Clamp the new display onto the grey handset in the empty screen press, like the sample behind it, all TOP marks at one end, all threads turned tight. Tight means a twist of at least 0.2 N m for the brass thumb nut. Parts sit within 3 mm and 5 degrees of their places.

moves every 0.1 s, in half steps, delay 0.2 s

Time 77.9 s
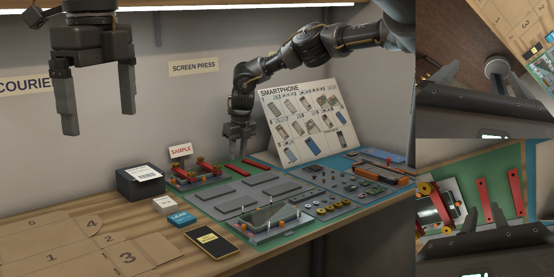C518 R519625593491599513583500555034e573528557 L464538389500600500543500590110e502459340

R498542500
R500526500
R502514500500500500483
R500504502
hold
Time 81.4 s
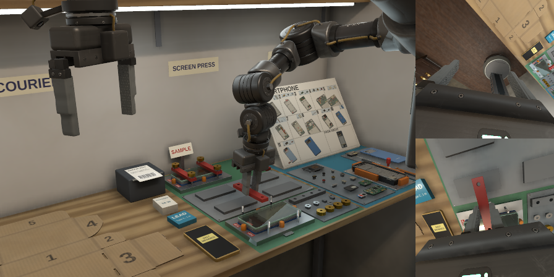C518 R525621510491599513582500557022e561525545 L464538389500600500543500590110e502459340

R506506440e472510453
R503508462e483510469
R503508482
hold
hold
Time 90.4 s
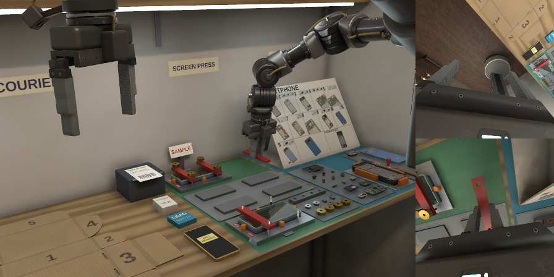C518 R536622586492599514585500553022e592520569 L464538389500600500543500590110e502459340

R514502380
R514502382
R516504382
R516504380
R514502382
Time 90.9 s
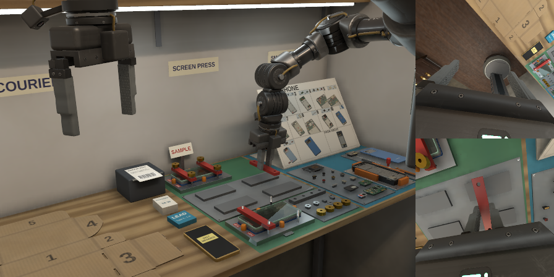C518 R539621556491599514585500553022e592520569 L464538389500600500543500590110e502459340

R514502382
R514502382e433508458
R514502384
R514502390
R514504400e424500435
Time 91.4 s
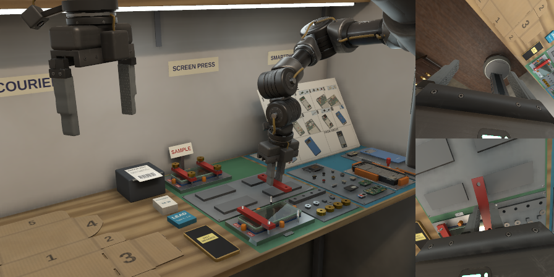C518 R543621529491599513585500553022e580523562 L464538389500600500543500590110e502459340

R511504418e432492440
R508506442e452494454
R505508464e475508471
R503508484e489506486
Re496504494
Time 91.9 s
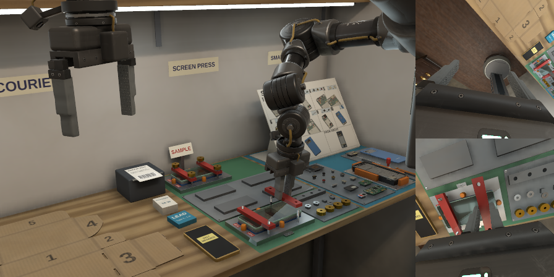C518 R546622505492599513585500553022e563524548 L464538389500600500543500590110e502459340

hold
R500502500
hold
hold
hold
hold
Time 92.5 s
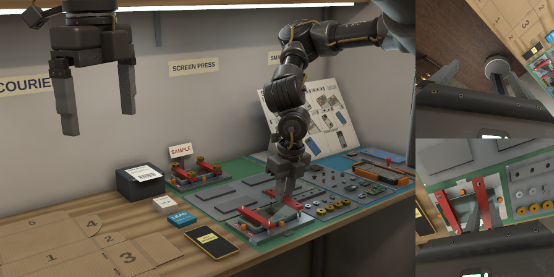C518 R546623504492599513585500553022e562524546 L464538389500600500543500590110e502459340

R502504502500498500500
R504506502500494500500
R504508502500492500500
R504510500
R502512500
R500512500
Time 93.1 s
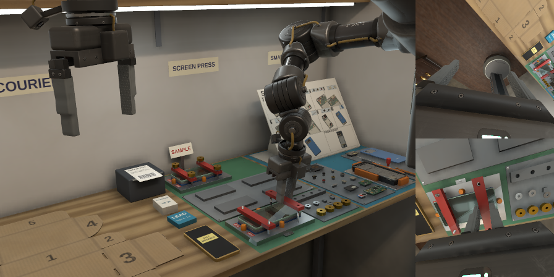C518 R546624504491599513583500556022e562525547 L464538389500600500543500590110e502459340

R500512500
R500512500
R500512500
R500512500
R500512500
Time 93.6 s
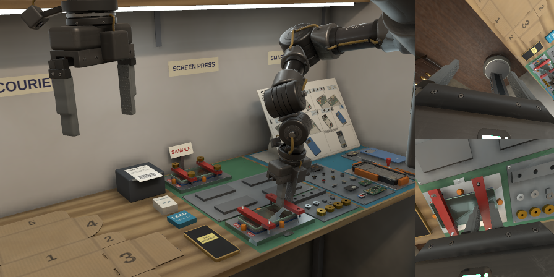C518 R546626504491599513583500556022e563527547 L464538389500600500543500590110e502459340

R500512500
R500510500
hold
hold
hold
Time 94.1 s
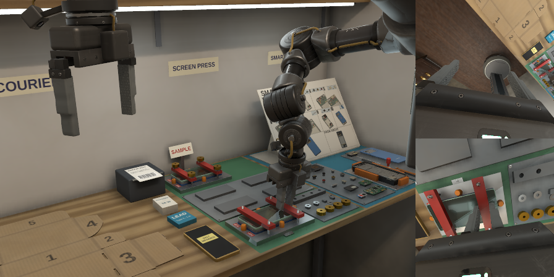C518 R546629504491599513583500556022e563529547 L464538389500600500543500590110e502459340

hold
hold
hold
R500502500
hold
hold
R500502500500498500500
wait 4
R500504500502500500510
hold
hold
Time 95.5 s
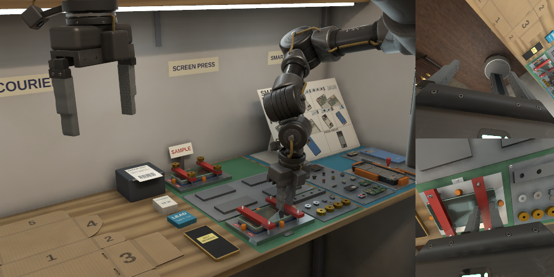C518 R546629504491599512582500557022e563529547 L464538389500600500543500590110e502459340

hold
R502494500
R502482500
R514470510498502500500
R539466531496506498500
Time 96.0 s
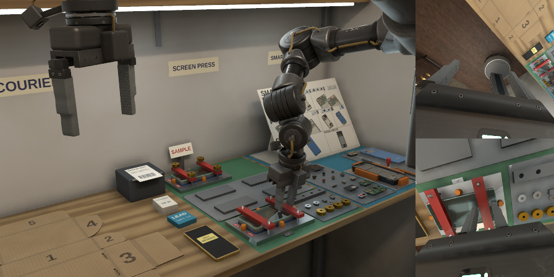C518 R547628504491599513582500557032e563529546 L464538389500600500543500590110e502459340

R568476554494510496500
R586496569492516496500
R595512575490518494500
R597518577488520494500e633500579
R593518573488520494500
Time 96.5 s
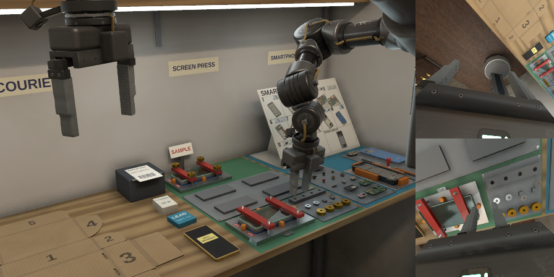C518 R560623515495599509587500550032e575524558 L464538389500600500543500590110e502459340

R594518571490520496500
R582520563492516496500
R564522550494512498500
R537520531
R517516515
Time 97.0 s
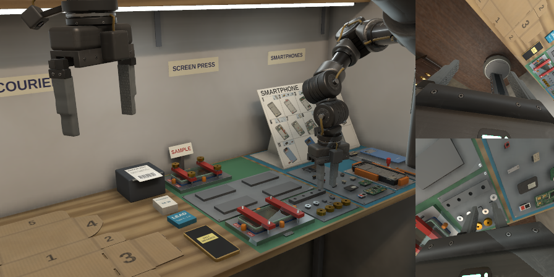C518 R581626532499600502593500536032e610525575 L464538389500600500543500590110e502459340

R502510504
hold
hold
hold
hold
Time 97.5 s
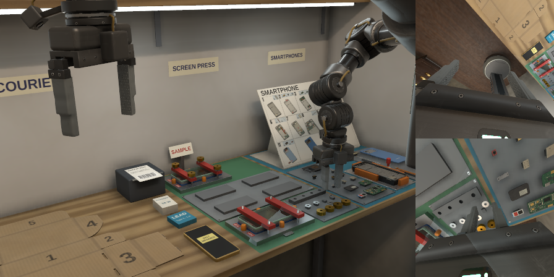C518 R586629536500600500594500534032e618526576 L464538389500600500543500590110e502459340

hold
hold
R500502498
hold
R500504500500502500500
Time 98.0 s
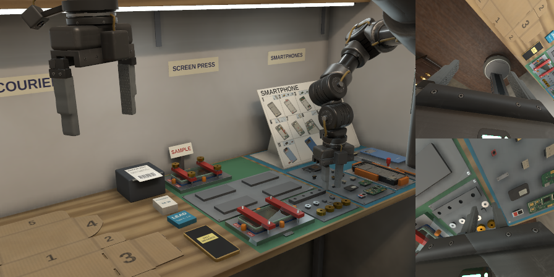C518 R586629536500600500594500534032e618526576 L464538389500600500543500590110e502459340

R502510500500506500500
R502518498500512500500
R502528496500518500500
R500534496500518500500
R500528498500512500500
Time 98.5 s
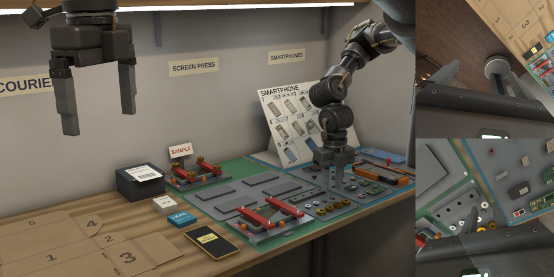C518 R587632536500600500596500529032e618527576 L464538389500600500543500590110e502459340

R500516500500506500482
R500508500
hold
R500502500500498500500
hold
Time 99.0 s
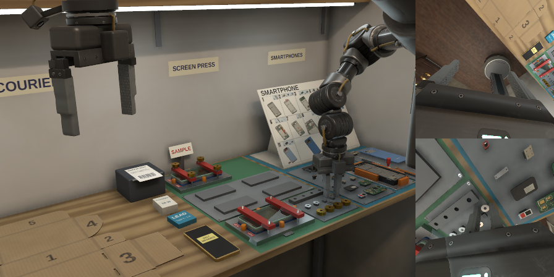C518 R586636536500600500598500521017e617530575 L464538389500600500543500590110e502459340

hold
R500502500500500500495
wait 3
R500490500
R498474498e496478504
R480460489
R461456477
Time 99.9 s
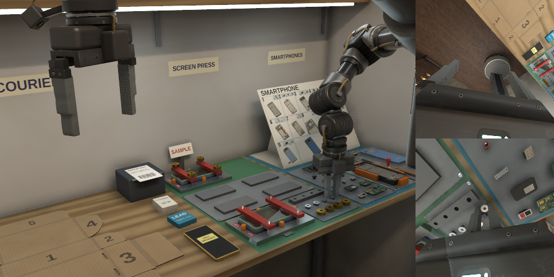C518 R586635536500600500598500522016e617530575 L464538389500600500543500590110e502459340

R437462466
R421472457
R414482453
R408486449
R402490445e392492450
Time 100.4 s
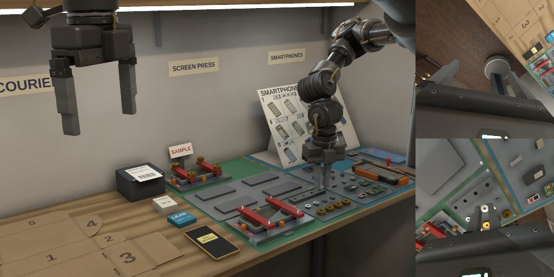C518 R575626529500600500598500522016e604524573 L464538389500600500543500590110e502459340

R394490440e390488442
R388492438
R388496438
R390500440
R392502440
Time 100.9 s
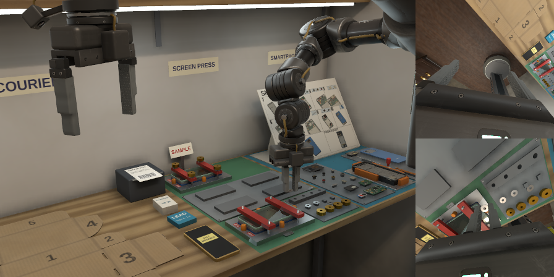C518 R550622515500600500598500522016e577523560 L464538389500600500543500590110e502459340

R404504447
R418506455
R441508468
R465510479
R484508491
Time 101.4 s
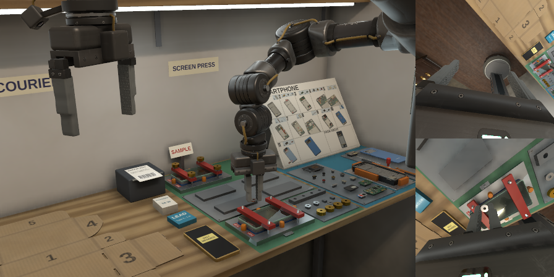C518 R524622501501600500598499522016e558524542 L464538389500600500543500590110e502459340

R494506498
hold
R500504500
hold
hold
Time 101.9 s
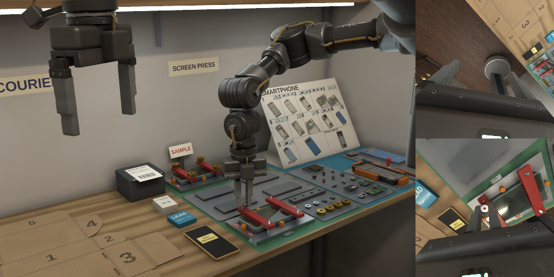C518 R519624498500600500598500522016e555525538 L464538389500600500543500590110e502459340

hold
hold
R502502504
R500504508e500492502
R498506510
R498506510
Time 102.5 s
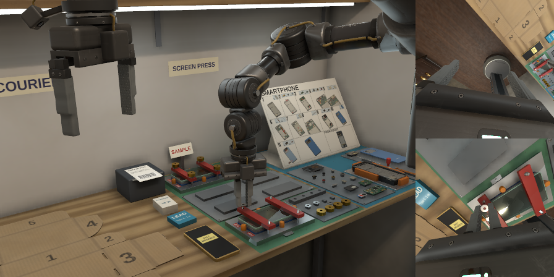C518 R519624498500600500598500522016e555526538 L464538389500600500543500590110e502459340

R500508508
R500512504
R500514502
R500514500
R500510500
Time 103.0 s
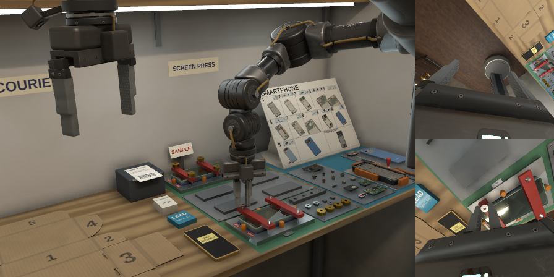C518 R519625501500600500598500522016e555525538 L464538389500600500543500590110e502459340

hold
hold
hold
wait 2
R500502500500500500511
hold
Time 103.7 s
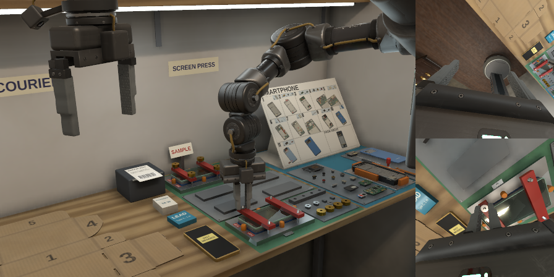C518 R519627501500600500598500522016e555526538 L464538389500600500543500590110e502459340

hold
hold
R502496500
R504486500
R520478507500500500503
R547478518500498500500
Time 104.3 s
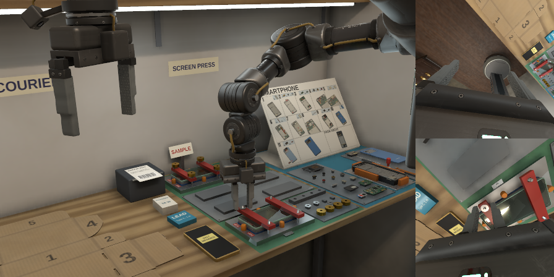C518 R519627501500600500598500522027e555526538 L464538389500600500543500590110e502459340

R575486529500492500500
R595494535500486500500
R605500538500482500500
R609502538500480498500
R609504538500478498500
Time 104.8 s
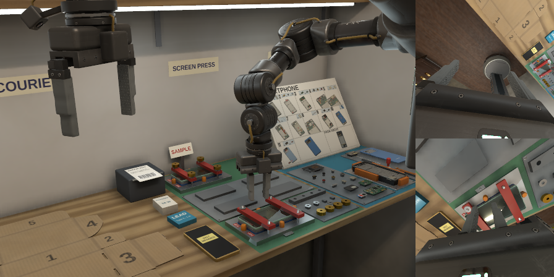C518 R532622505500600500596500527030e563523548 L464538389500600500543500590110e502459340

R607506538500478498500e572498557
R605510536498478500500e574500549
R605516538500478500500
R605522538500478500500
R601522536500480498500
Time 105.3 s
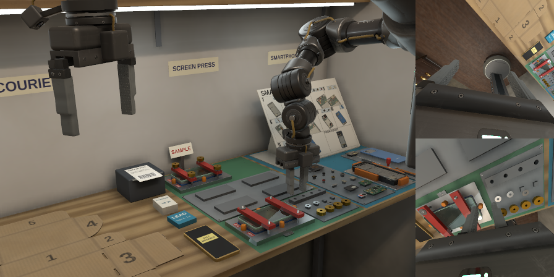C518 R556622514500600500591500542030e581523563 L464538389500600500543500590110e502459340

R583522529500486498500
R559524520500492500500
R534520511
R516516505
hold
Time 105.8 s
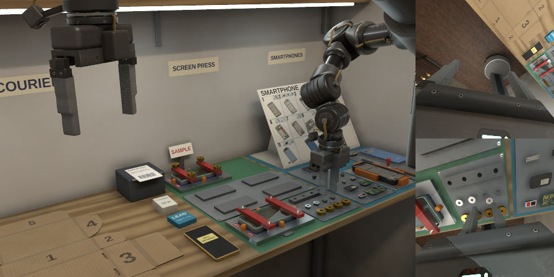C518 R581628523500600500582500557030e601527572 L464538389500600500543500590110e502459340

R500506500
hold
hold
hold
hold
hold
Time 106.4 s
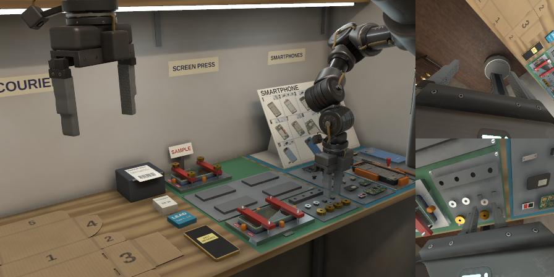C518 R583629524500600500582500557030e604529573 L464538389500600500543500590110e502459340

R500512500
R500522500
R502530500
R500532502
R500526502
R500516500500500500483
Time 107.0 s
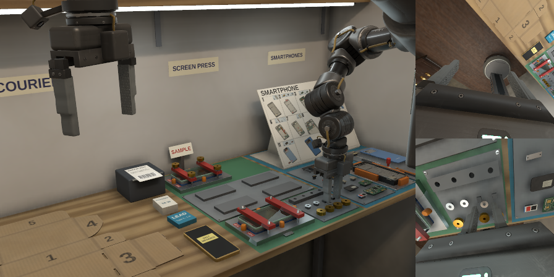C518 R584634524500600500582500557030e604531572 L464538389500600500543500590110e502459340

hold
hold
hold
hold
hold
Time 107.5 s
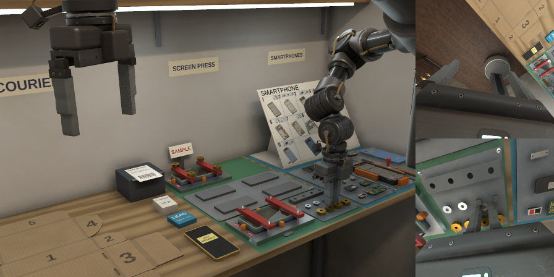C518 R584636524500600500582500557016e604533572 L464538389500600500543500590110e502459340

R500502500500498500495
hold
hold
R500492500
R498478500
R488462490
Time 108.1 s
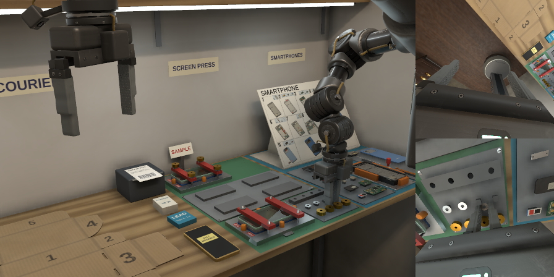C518 R584636524500600500582500558016e604533572 L464538389500600500543500590110e502459340

R477456477e454470490
R459460461e425472477
R448470448e407480465
R436476438e398486452
R432482434e396490440
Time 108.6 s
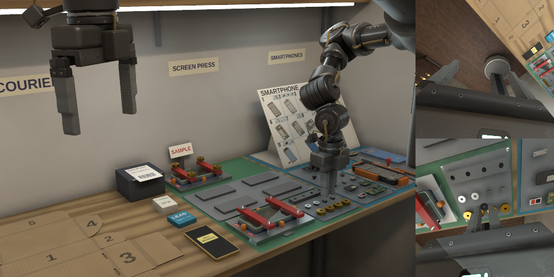C518 R579627520500600500582500558016e597528570 L464538389500600500543500590110e502459340

R427488427e398492434
R421492421e399494422
R417494419
R417498419
R419502421
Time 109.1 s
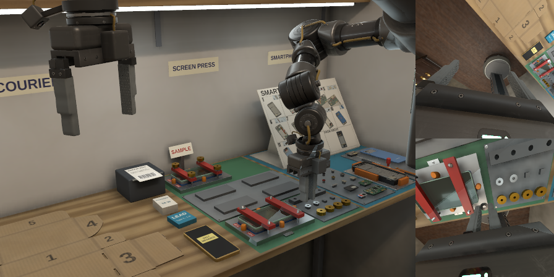C518 R561622502500600500582500558016e570525555 L464538389500600500543500590110e502459340

R423504423
R432504434
R444504444
R461508461
R477510475
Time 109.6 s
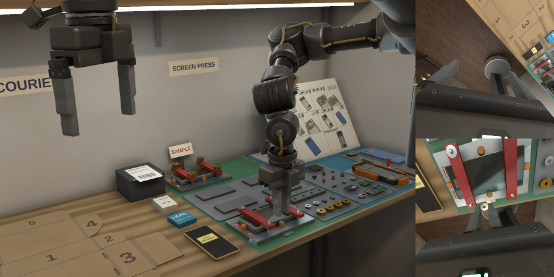C518 R540622481501600500582499558016e553526535 L464538389500600500543500590110e502459340

R490508490
R496506498
hold
hold
hold
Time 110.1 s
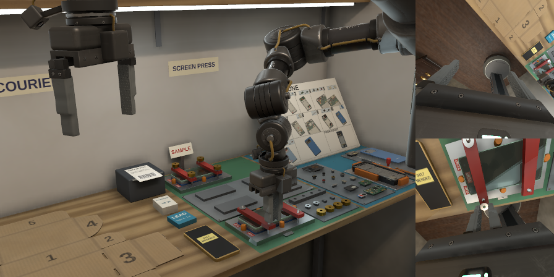C518 R535623476500600500582500558016e549527528 L464538389500600500543500590110e502459340

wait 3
R500504504
R496506508
R494508510
R494506510
R498508506e500498500
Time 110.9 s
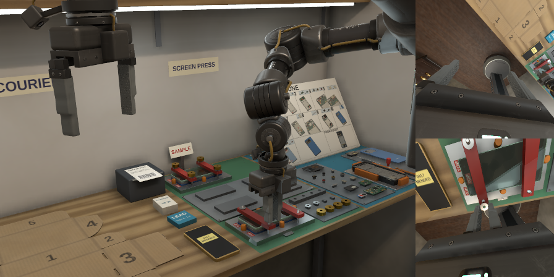C518 R535624477500600500582500558016e550527529 L464538389500600500543500590110e502459340

R500508502e498496498
R500510500
R500510500
R500510500
R500510500
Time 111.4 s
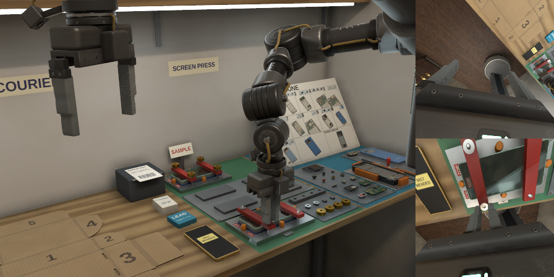C518 R534625478500600500582500558016e550527529 L464538389500600500543500590110e502459340

hold
hold
hold
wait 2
R500502500500500500511
hold
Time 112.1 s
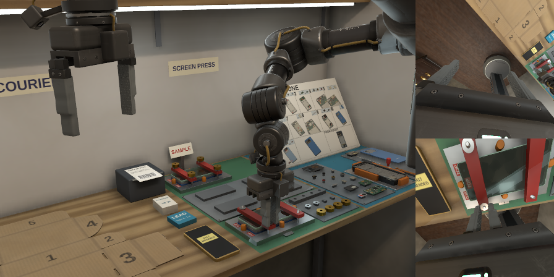C518 R534627478500600500582500558016e550528529 L464538389500600500543500590110e502459340

hold
hold
R502496500
R502484502
R511478516500494500503
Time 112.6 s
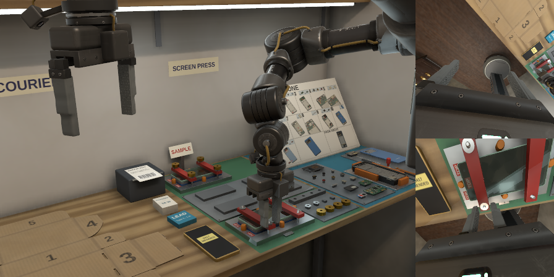C518 R534627478500600500582500558027e550528529 L464538389500600500543500590110e502459340

R531480535500484500500
R542488550500468500500
R544494556500450500500
R542500554500438500500
R540502547500434500500
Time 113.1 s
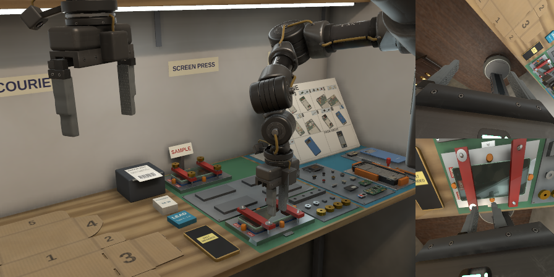C518 R540622486500600500572500570030e553524536 L464538389500600500543500590110e502459340

R538502545500432498500
R536502545500432498500e533486539
R538502547500432500500e535482539
R538502545500434500500
R538502545500434500500
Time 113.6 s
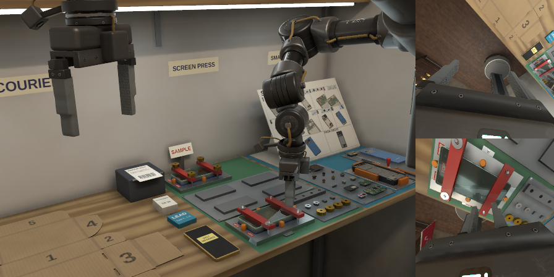C518 R549622497500600500527500596030e562521547 L464538389500600500543500590110e502459340

R538504545500432500500
R536510545498432500500
R538518545500436498500e556516544
R536524543500448498500e559530538
R531526537500464500500
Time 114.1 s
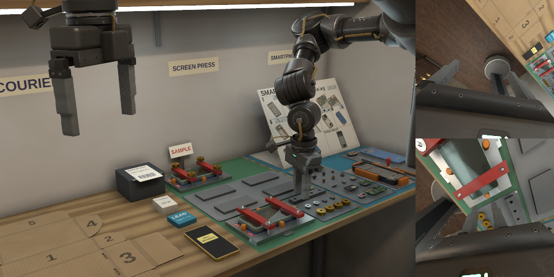C518 R559623510500600500463500593030e573519558 L464538389500600500543500590110e502459340

R521524527500480500500
R511516514
R504508504500498500500
hold
hold
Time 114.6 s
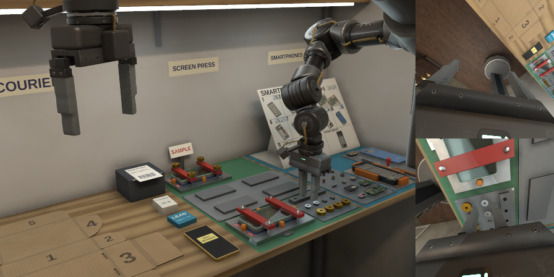C518 R565627517500600500443500582030e584525564 L464538389500600500543500590110e502459340

hold
hold
hold
hold
R500512500
R500522500
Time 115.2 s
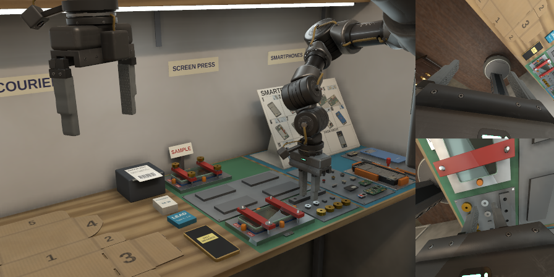C518 R565628517500600500443500582030e584525565 L464538389500600500543500590110e502459340

R502532500
R502534502
R502526502
R500514500500500500483
hold
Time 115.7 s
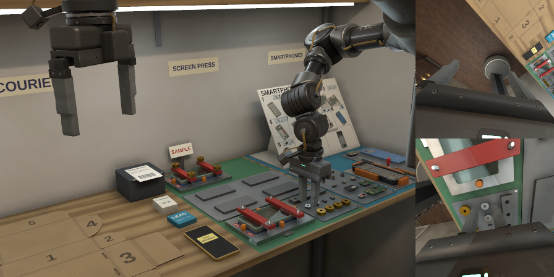C518 R565633517500600500443500582030e584529564 L464538389500600500543500590110e502459340

hold
R500502500
hold
hold
R500502500500500500494
hold
